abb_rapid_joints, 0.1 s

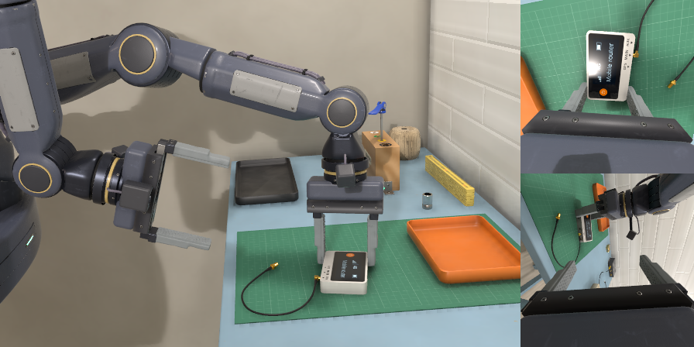R joints -44 54 -11 132 -138 73 81, 477 -49 967, 95 -4 -30, 30 -1 95, 110. L joints -14 85 -8 26 -5 74 91, 669 21 838, -3 -11 -99, -97 25 0, 65. Torso joints 541. Camera 542 -781 1238, 1 95 -31, 100 -3 -7
T_ROB_R: MoveAbsJ [-43.7,54.4,-11.2,132.2,-138.4,72.7,80.5], vmax, fine, tool0;
T_ROB_R: g_MoveTo 110.0;
T_ROB_L: MoveAbsJ [-14.3,85.0,-8.2,26.2,-4.8,73.6,90.8], vmax, fine, tool0;
T_ROB_L: g_MoveTo 64.5;
Set_torso [541.4];

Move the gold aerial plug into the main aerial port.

T_ROB_L: MoveAbsJ [-14.2,85.0,-8.2,26.4,-4.8,73.4,90.7], vmax, fine, tool0;
T_ROB_L: g_MoveTo 79.5;
